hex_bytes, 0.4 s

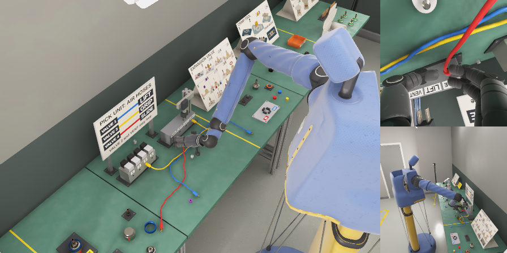R -59 1653 1524, -61 57 55, -78 -32 -53, 18, tips 0 -21 158, 15 19 160, -15 19 160. Camera 1699, 0 71 70, 100 0 0

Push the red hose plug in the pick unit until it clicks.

7F28138128037FF802FBE8008358008007B08018007AF801
